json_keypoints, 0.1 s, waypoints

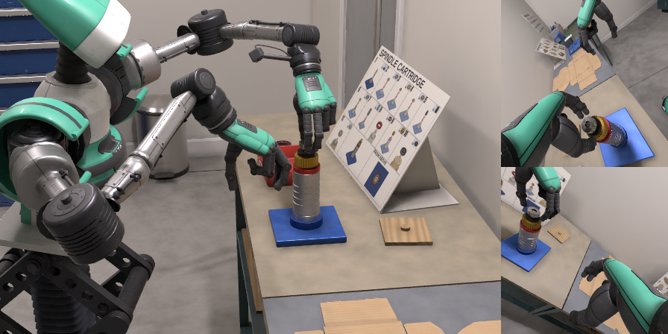R 429 -148 220, 0 0 -100, 98 19 0, 67, tips 15 6 125, 24 87 126, 6 87 126, -10 40 66, -21 39 60. L 513 89 209, 0 1 -100, -33 94 1, 43, tips 15 -18 124, 24 -76 126, 7 -75 126, -10 -39 65, -21 -39 59. Camera 600 -1528 875, -12 91 -41, 99 12 -2
{"right": {"points": [429.5, -148.3, 340.4, 387.0, -156.2, 220.3, 472.0, -139.4, 220.4], "thumb": [15.3, 5.8, 124.6], "index": [24.1, 87.5, 125.6], "middle": [6.3, 87.5, 125.5], "ring": [-9.5, 40.1, 65.8], "little": [-21.4, 39.2, 60.0]}, "left": {"points": [512.6, 87.5, 328.9, 502.6, 118.4, 209.2, 523.5, 59.2, 208.6], "thumb": [14.9, -17.8, 124.4], "index": [23.5, -76.0, 125.8], "middle": [6.6, -75.4, 125.8], "ring": [-9.9, -39.3, 65.2], "little": [-21.3, -39.2, 59.1]}}

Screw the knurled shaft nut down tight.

{"right": {"points": [428.2, -148.3, 338.9, 385.5, -156.3, 218.9, 470.8, -139.5, 218.9], "thumb": [15.3, 5.8, 124.7], "index": [24.0, 87.6, 125.6], "middle": [6.3, 86.9, 125.5], "ring": [-9.6, 40.2, 65.3], "little": [-21.2, 39.2, 60.0]}, "left": {"points": [510.9, 87.3, 329.0, 485.3, 106.0, 209.0, 537.7, 69.9, 209.0], "thumb": [15.0, -17.8, 124.4], "index": [23.5, -75.8, 125.7], "middle": [6.6, -76.2, 125.7], "ring": [-9.9, -40.4, 65.5], "little": [-21.2, -39.2, 59.7]}}
